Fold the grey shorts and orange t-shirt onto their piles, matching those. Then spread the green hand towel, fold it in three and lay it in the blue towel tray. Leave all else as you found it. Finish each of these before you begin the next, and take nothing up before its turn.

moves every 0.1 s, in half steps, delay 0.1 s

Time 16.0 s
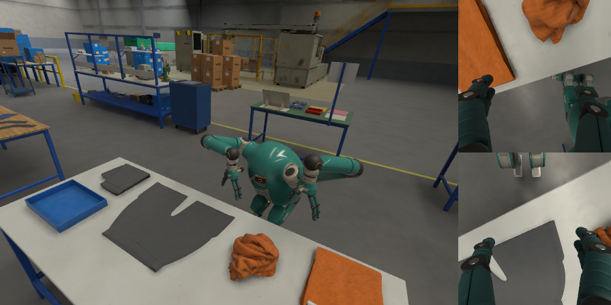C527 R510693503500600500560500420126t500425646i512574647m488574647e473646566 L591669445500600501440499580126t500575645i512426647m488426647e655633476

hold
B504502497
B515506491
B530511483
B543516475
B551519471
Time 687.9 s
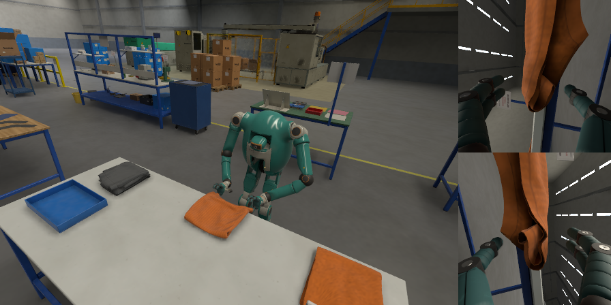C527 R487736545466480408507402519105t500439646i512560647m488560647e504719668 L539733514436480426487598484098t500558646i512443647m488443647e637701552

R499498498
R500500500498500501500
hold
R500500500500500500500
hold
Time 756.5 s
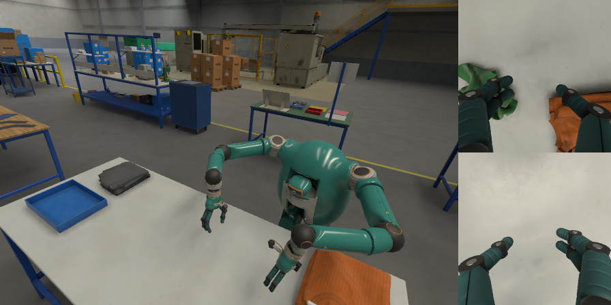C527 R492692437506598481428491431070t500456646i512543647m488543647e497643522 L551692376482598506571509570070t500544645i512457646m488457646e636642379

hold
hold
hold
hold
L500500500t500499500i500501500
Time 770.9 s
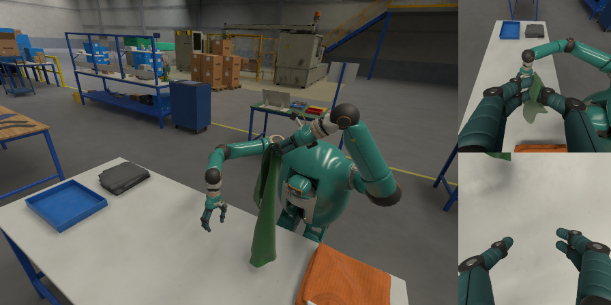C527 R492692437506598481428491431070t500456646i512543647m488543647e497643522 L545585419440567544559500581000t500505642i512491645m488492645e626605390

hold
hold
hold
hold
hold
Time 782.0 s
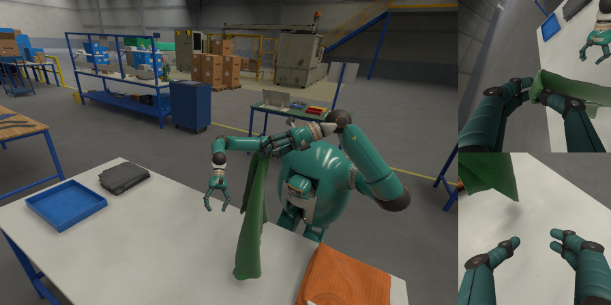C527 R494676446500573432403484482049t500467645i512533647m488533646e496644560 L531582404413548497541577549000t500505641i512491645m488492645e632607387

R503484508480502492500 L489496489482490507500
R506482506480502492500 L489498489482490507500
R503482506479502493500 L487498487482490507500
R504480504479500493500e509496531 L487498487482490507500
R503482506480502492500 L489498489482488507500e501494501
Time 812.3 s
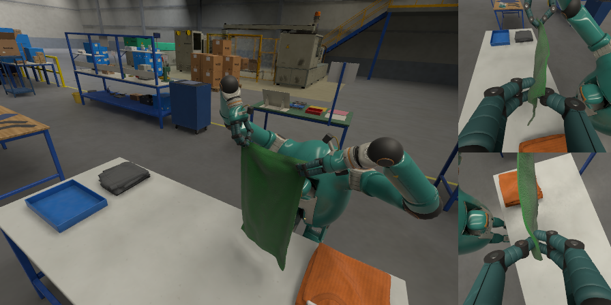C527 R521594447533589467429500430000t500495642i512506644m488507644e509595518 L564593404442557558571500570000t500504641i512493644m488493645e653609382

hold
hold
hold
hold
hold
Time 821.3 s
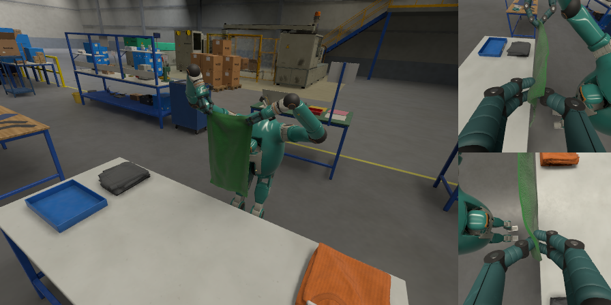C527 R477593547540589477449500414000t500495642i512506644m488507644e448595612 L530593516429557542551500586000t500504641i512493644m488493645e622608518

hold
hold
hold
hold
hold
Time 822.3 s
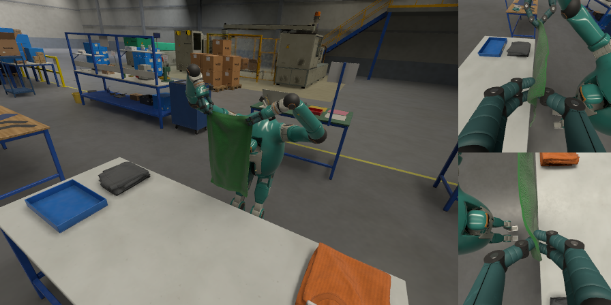C527 R477593547540589477449501414000t500495642i512506644m488507644e448595612 L530593516429557542551500586000t500504641i512493644m488493645e622608518

hold
hold
hold
hold
hold
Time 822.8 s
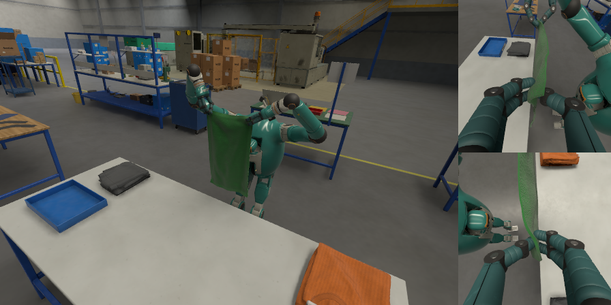C527 R477593547540589477449501414000t500495642i512506644m488507644e448595612 L530593516429557542551500586000t500504641i512493644m488493645e622608518

hold
R501508506500502500500 L503508505
R505518513e481506523 L506520510500498500500
R507530519499504498500e470512539 L509530515500496500500
R508538525499506498500e465520542 L510538520499496498500
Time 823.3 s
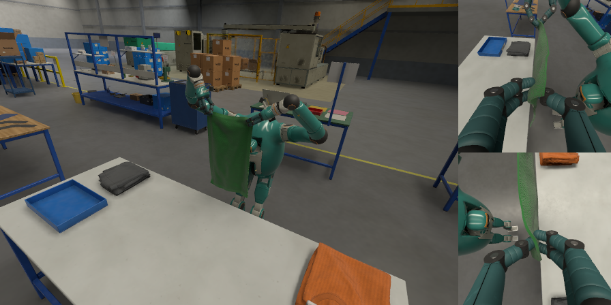C527 R478596549540589476448500414000t500495642i512506644m488507644e444597617 L530596517429557541550500587000t500504641i512493644m488493645e626611518

R506548522499506498500e464530538 L509548518499496498500
R504554514499506498500e468532533 L506554510499496498500
R502556508499504498500 L505556504500496500500
R500558504499504498500 L504558502500496500500
R498562501499506498500 L503562501499494498500
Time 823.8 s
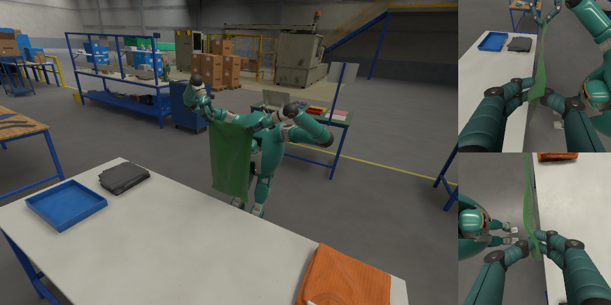C527 R479610553540588473444500417000t500495642i512506644m488507644e436605625 L532610521428558538546500589000t500504641i512493644m488493645e635617519

R498560501 L501560502499494498500
R499560503499504498500 L500562500
R499560503499504498500 L502562499499496498500
R498560501500506500500 L502560499499494498500
R498562501500506500500 L503560501e524510509
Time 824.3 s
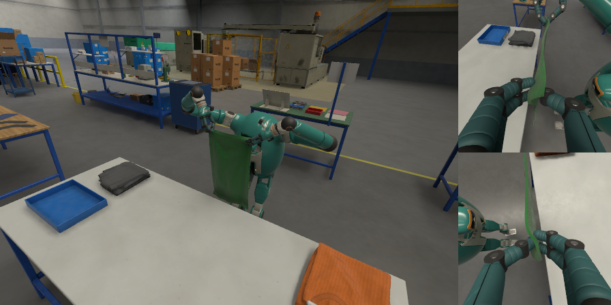C527 R479627553539587470440500420000t500495642i512506644m488507644e431613631 L533627521427559534542500591000t500504641i512493644m488493645e642622521

R500560500499504498500 L502560499500496500500
R499558498499504498500 L501558497499494498500
R495556496500506500500 L499556494499494498500
R492558491500506500500 L496556489499494498500
R489556486499506498500 L492558484499494498500
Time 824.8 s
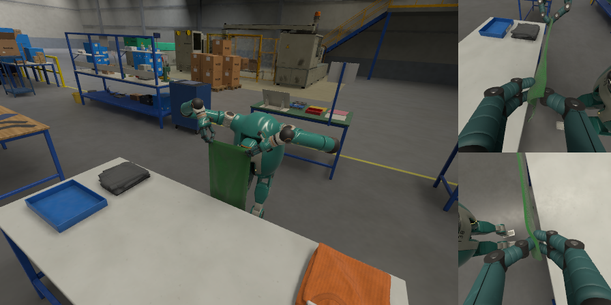C527 R478643553538587468436500423000t500495642i512506644m488507644e428620635 L532643520426560530538500593000t500504641i512493644m488493645e646626522

R486556480499506498500 L489558478502494499500
R484556477499506498500 L487556475502494499500
R484554473499506498500 L486554473499494498500
R481552472500506500500 L485554471499492498500
R482554474500506500500 L483552471499492498500
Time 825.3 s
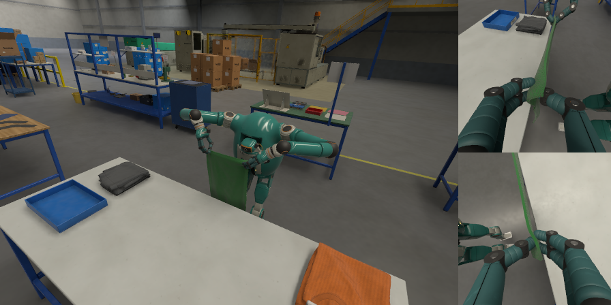C527 R474658546538586465432500427000t500495642i512506644m488507644e427628634 L529658514425561526533500595000t500504641i512493644m488493645e644632520

R484552473497506499500 L485552471499494498500e486516492
R484550473497508499500 L484552473499494498500
R481548472499508498500 L485548471499492498500
R481548472499506498500 L485548471500492500500
R482550469500506500500 L483548468500492500500
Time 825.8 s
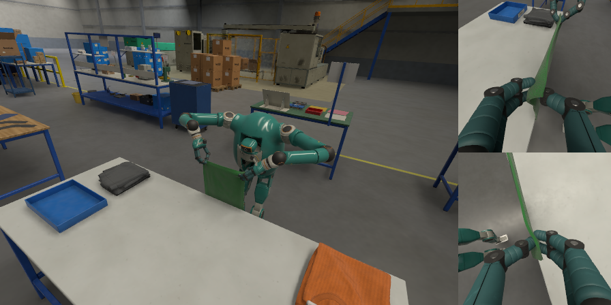C527 R470672539536585462427500431000t500495642i512506644m488507644e427635631 L524672506424562521526500596000t500504641i512493644m488493645e639638518

R479548468498508501500 L481548467499494498500
R478546467497508499500e505518485 L480546466499494498500
R478544467497508499500 L480546466499492498500
R478544464499508498500 L481544465499492498500
R478544464499508498500 L481546465499492498500
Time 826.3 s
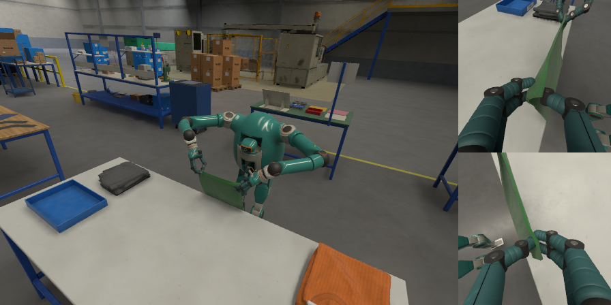C527 R464685530534584459423500436000t500495642i512506644m488507644e429641626 L519685497424563516520500598000t500504641i512493644m488493645e632645515

R477542462497506499500 L480544463499492498500
R476540463498506501500 L480542463499492498500
R476540463500506500500 L477540462500494500500
R476540463499506498500 L477538462500494500500
R475538462497506499500 L478538459499494498500e462516495
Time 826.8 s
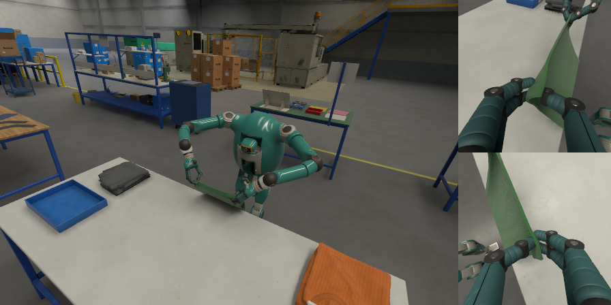C527 R458697519533584456420501440000t500495642i512506644m488507644e432648618 L512697487424564511515500599000t500504641i512493644m488493645e622653514

R476536460498506501500 L478536459499494498500
R477532462498506501500 L479534461500494500500
R478526464498506501500 L482528466500494500500
R482520474 L486522473
R487514482500504500500 L490516480499496498500
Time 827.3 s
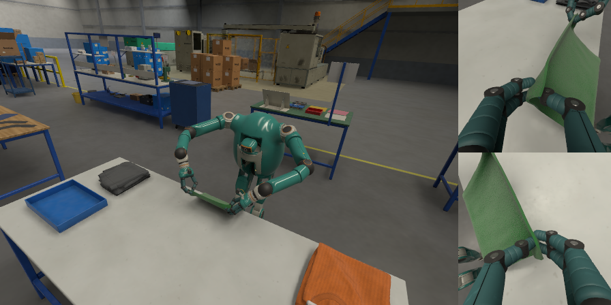C527 R452706509531583454417500444000t500495642i512506644m488507644e438653610 L507706477424564508510500599000t500504641i512493644m488493645e612658514

R492506491 L495508491
hold
R498498501498500501500 L502500499
hold
R498500501
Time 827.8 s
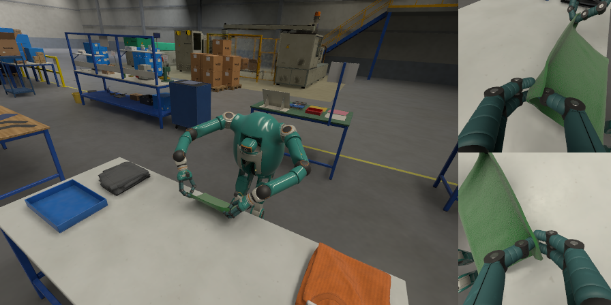C527 R451707508530583453416500445000t500495642i512506644m488507644e438654609 L505707475424564507509500600000t500504641i512493644m488493645e611658514

hold
hold
hold
hold
hold
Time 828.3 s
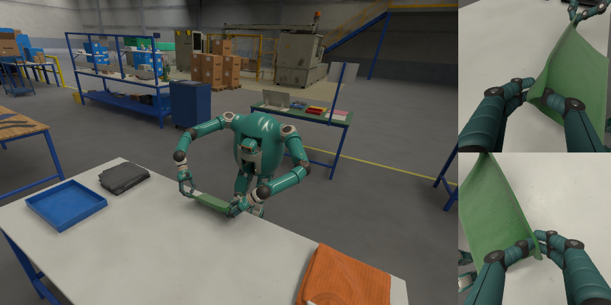C527 R451707507530583453416500445000t500495642i512506644m488507644e438654609 L505707475424565507509500600000t500504641i512493644m488493645e611658514

B505500500
B515500500
B527500500
B538500500
B548500500
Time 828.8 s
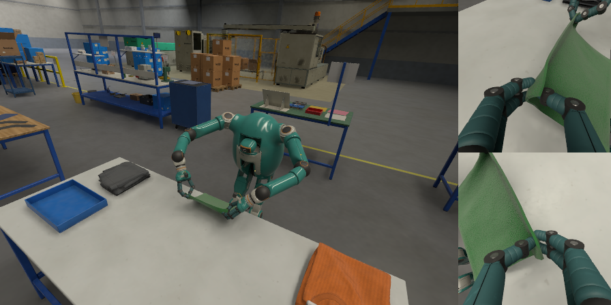C527 R447707501530583453416499445000t500495642i512506644m488507644e433654600 L502707468424564506509500600000t500504641i512493644m488493645e605658505

B556500500
B561500500
B564500500
B565500499
B563500499
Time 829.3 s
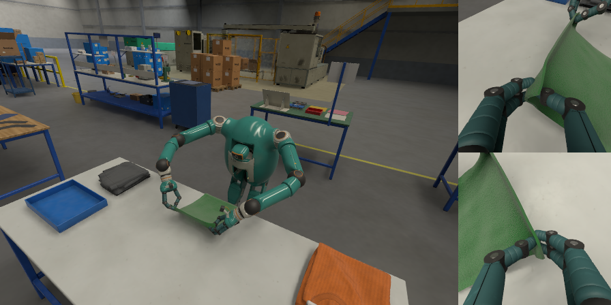C527 R431707473530583453416500445000t500495642i512506644m488507644e416654572 L485707440424565507509500600000t500504641i512493644m488493645e588658476

B560500500
B553500500
B545500500
B535500500
B524500500
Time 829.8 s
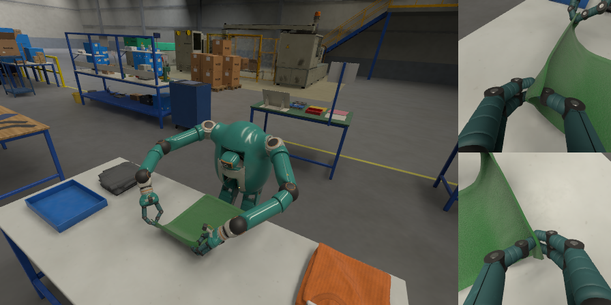C527 R415708448530583453416500445000t500495642i512506644m488507644e402654548 L470708415424565507509500600000t500504641i512493644m488493645e574658453

B512500500
hold
hold
hold
hold
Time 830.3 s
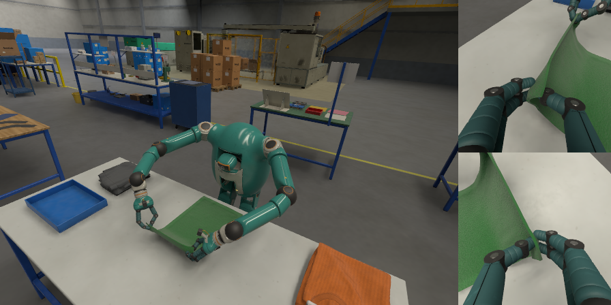C527 R413707444530583453416500445000t500495642i512506644m488507644e401654546 L468707412424564507509500600000t500504641i512493644m488493645e573658450

hold
hold
hold
R499504498 L499502498
R496508493499502498500 L496508493500498500500
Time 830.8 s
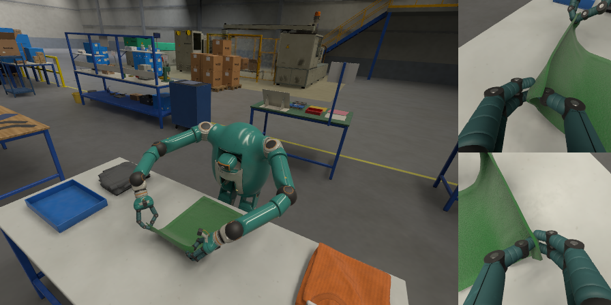C527 R413707444530583453416500446000t500495642i512506644m488507644e401654546 L468707411424565507509500600000t500504641i512493644m488493645e572658450

R494512490499504498500 L494514490500496500500
R493514488497506499500 L493516488500494500500
R492518486496506498500 L492518486500494500500
R491522485496508498500 L492520486500492500500
R488522484496508498500 L491522485500492500500
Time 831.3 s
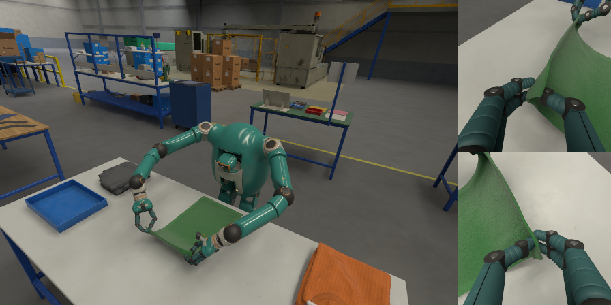C527 R411711441530581450414500449000t500495642i512506644m488507644e403657544 L465711408424565503505500600000t500504641i512493644m488493645e569661451

R491522485496506498500 L491522485500492500500
R491522485497506499500 L491522485500492500500
R491522485498508501500 L492522486500492500500
R492522486500508500500 L490524487500494500500
R492524486500508500500 L492524486500492500500
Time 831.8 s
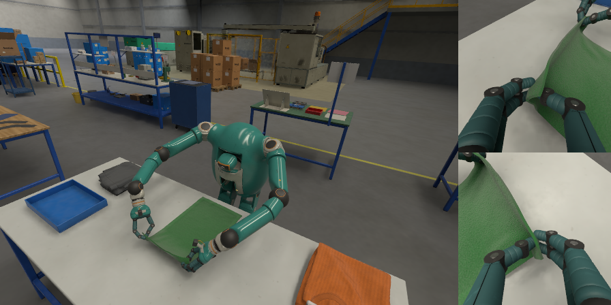C527 R409717436527580446411500455000t500495642i512506644m488507644e407661540 L463717404424564498497500600000t500504641i512493644m488493645e563664452

R493522488500508500500 L493522488500492500500
R496520489500506500500 L494520490500494500500
R495516491500506500500 L496514493500496500500
R496510493 L497510495500496500500
R498504497 L498506497
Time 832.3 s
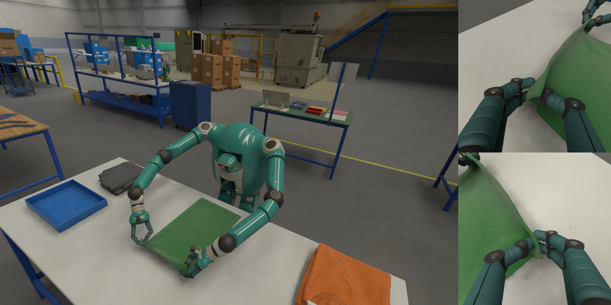C527 R407723433524580445408500460000t500495642i512506644m488507644e410663537 L461722401424564494492500600000t500504641i512493644m488493645e560667453

hold
hold
hold
hold
R500500500498502501500t500520488i500485492m500484492 Lt500482489i500516492m500517491
R497500499t500517491i500488494m500486494 L499498498498498501500t500485492i500513494m500514493
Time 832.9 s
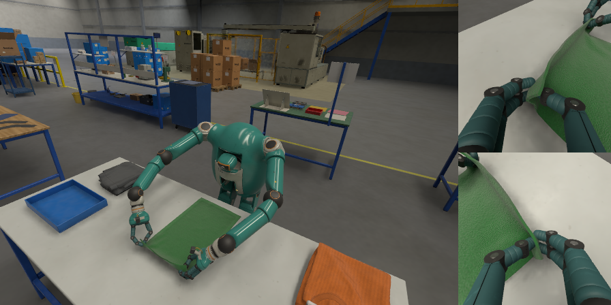C527 R407723433523580444408500461000t500495642i512506644m488507644e410663537 L461723401424564494491500600000t500504641i512493644m488493645e559667454

R497500499t500511495i500492497m500491497 Lt500490496i500509497m500509496
R499498498t500498500i500502500m500501500 L501500497t500503501i500499500m500499500
Rt500487503i500510502m500509502 L501500497t500513504i500491502m500491502
R497500499t500488503i500509502m500508502 Li500492502
R497500499t500483503i500515502m500513502 L499498498t500518503i500487502m500487501
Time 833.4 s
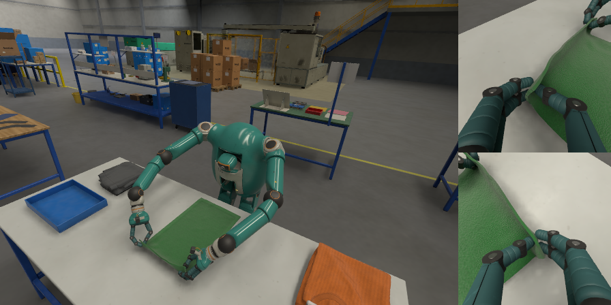C527 R407723433523580444408500461009t500487644i512513645m488513646e410663537 L461723400424564492491501600010t500513645i512487646m488487646e559667453

R499498498500502500500t500493501i500507501m500506501 Lt500507501i500495501m500494500
Rt500492500i500508500m500508500 L499500498500498500500t500508500i500492500m500492500
R499500498t500497500i500503500m500504500 L499500498t500502500i500496500m500496500
R497500499t500494500i500506500m500507500 L501498497t500506500i500493500m500493500
Rt500496500m500504500 Lt500503500i500496500m500496500
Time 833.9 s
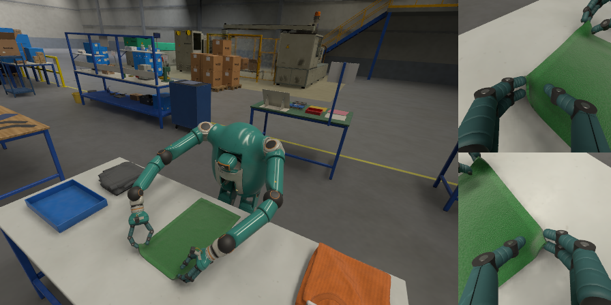C527 R406723432523580444407500462030t500476645i512523646m488523647e411663537 L461723400424564492490501599030t500524646i512477647m488477647e559667453

R499498498t500493500i500507500m500507500 L499500498t500507500i500493500m500493500
Rt500497500i500504500m500503500 L499500498t500503500i500496500m500497500
R499500498t500493500i500507500m500507500 Lt500507500i500493500m500493500
L501498497m500495500
R497496502500502500500t500496500 L503496498
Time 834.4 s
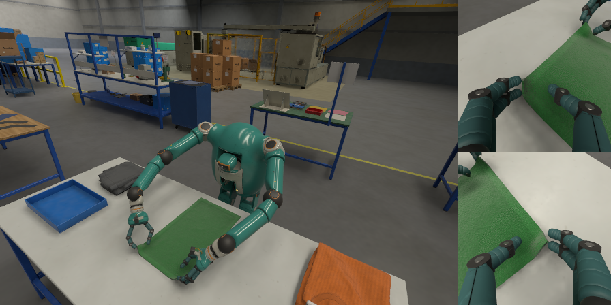C527 R406723432523580444407500462047t500467645i512531647m488531647e411662536 L461723399424564492490501599047t500532646i512469647m488469647e559667454

R494492506 L508492498500498500500
R490488511 L514488496
R487486513 L517486494
R485482514 L519484493
R484482516 L521480492
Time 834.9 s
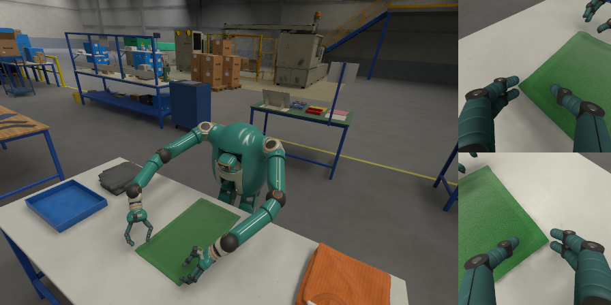C527 R403719435522580444407499463050t500466645i512533646m488533647e408661539 L464719398424564491489501599050t500534646i512467647m488467647e563665452

R484480516 L522480494
R482480517500502500500 L522480494
R484480516 L522480494500498500500e524482493
R484482516 L522480494e524480493
R486482515 L521480492
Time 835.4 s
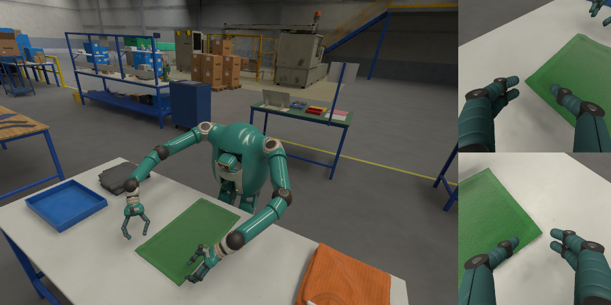C527 R399714439521580443407499464050t500466645i512533646m488533647e403659545 L470714396424564490488501599050t500534646i512467647m488467647e570661451

R488484514 L517484494
R490488511 L514486496
R491492508 L511492498
L505496497
hold
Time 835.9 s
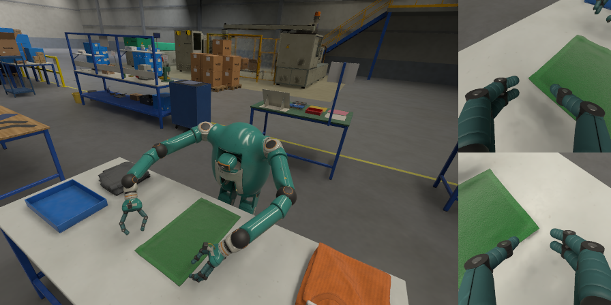C527 R396711442521580443407499464050t500466645i512533646m488533647e401657547 L474711395424564490488501599050t500534646i512467647m488467647e573659450

hold
hold
B499500500
B493501500
L501500502 B481501500
B468502499
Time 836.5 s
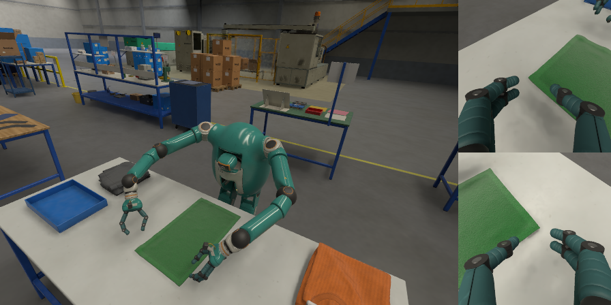C527 R397712444522580444407500464050t500466645i512533646m488533647e403657550 L475712397424564491488500599050t500534646i512467647m488467647e575659453

B456503499
B447504499
B441505500
B438505499
R501498502 B438505499
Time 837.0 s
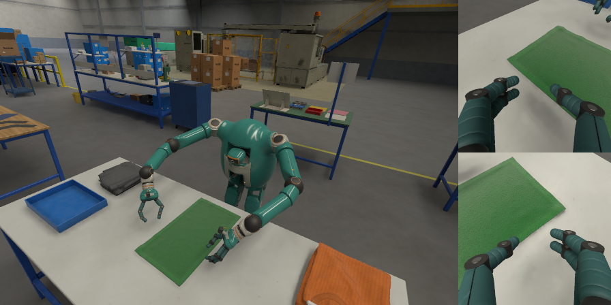C527 R414711469521580443407500464050t500466645i512533646m488533647e419657574 L492711422424564491488500599050t500534646i512467647m488467647e591659477

B442504499
B449504500
B459503500
B470502499
B483501499
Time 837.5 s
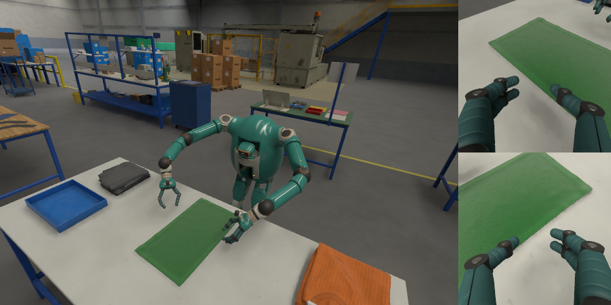C527 R429710491521580443407499464050t500466645i512533646m488533647e434657596 L507710444424564491488501599050t500534646i512467647m488467647e606659498

hold
hold
R502504499504504500500 L498504501502496496500 B500500500
R510500508506508499500t500501500m500499500 L501498513503492493500t500499500i500501500m500501500
R517494516507512500500i500499500 L506492525505490490500
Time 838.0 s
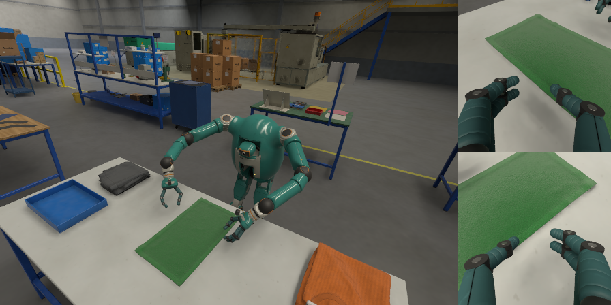C527 R430711492520581445405501467050t500466645i512533646m488533647e434657598 L507711446426566489485500599050t500534646i512467647m488467647e607657498

R519498516512516500500i500500501 L505496527508486486500m500501500
R521502515514520501500t500504499i500496499m500496499 L502500529508482483500t500496499i500503499m500503499
R525502518516520500500t500502500i500498500m500498500 L503498531510482482500t500498500i500502500m500502500
R530498522516522500500t500506499i500495499m500495499 L504496537512480481500t500494499i500504499m500504499
R528498523518522499500t500501500i500499500m500499500 L505498539512480481500t500499500i500501500m500502500
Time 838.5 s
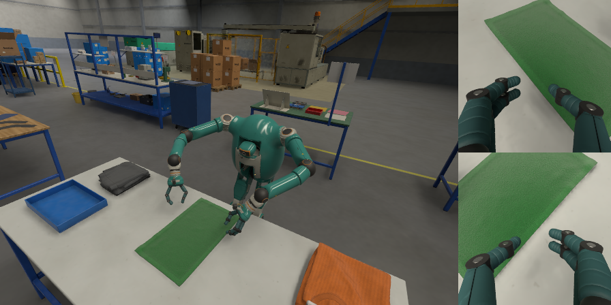C527 R436711497510587453401503485043t500470645i512530646m488530646e432652600 L509711454439578485469495595044t500530645i512470646m488470646e608646497

R530500522518522499500t500504500i500497500m500496500 L504500537512480481500t500495500i500504500m500503500
R531502521515522498500t500499500i500501500m500501500 L505500535512480481500t500501501i500499501m500499501e482464497
R531502524516522500500t500503500i500498500m500498500 L504500537512480481500t500497500i500502500m500502500e480466498
R531498524518522499500t500499500i500501500m500501500 L505498539512478481500t500501500i500500501m500499500
R532500522518522499500t500503500i500498500m500497500 L504500537510478482500i500501500m500501500
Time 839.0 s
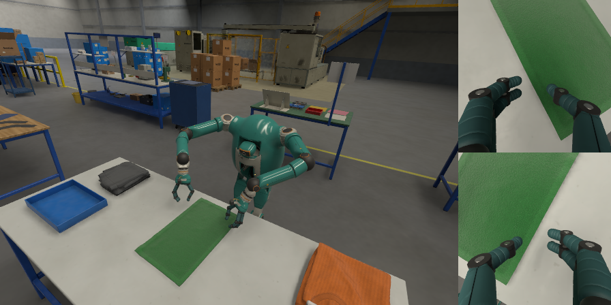C527 R444711504502594465400505507039t500472645i512528646m488528646e432649598 L511711464457589483451493587039t500527645i512472647m488472646e604637496

R534502521516522500500t500499500m500499500 L504502537510480482500t500501500
R535502523516520500500t500503500i500498500m500498500e508486486 L505502539512480481500m500501500
R534502526516520500500t500499500i500499500m500500501 L506500541512480481500i500501500m500501500
R540504527515522498500 L506504545510482482500
R546510530517522497500m500501500 L506510548510482482500
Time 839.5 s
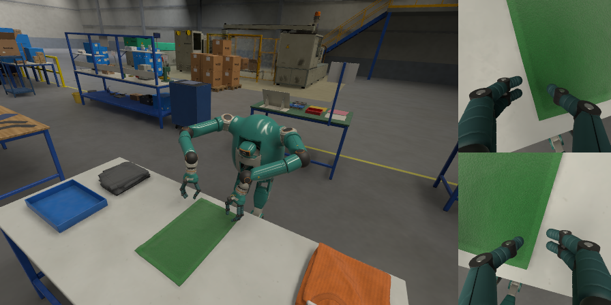C527 R454712511497598480404503527037t500473645i512527646m488527647e434647594 L513712475476596486434495575039t500528645i512473647m488472646e597633496

R549512531516520500500t500499501 L505512551512480481500
R548514529516520500500 L507514550512480481500
R545518529516520500500 L506518548510482482500e465496505
R540520527516520500500 L506520541510482482500
R533522524515520498500 L505522535510482482500
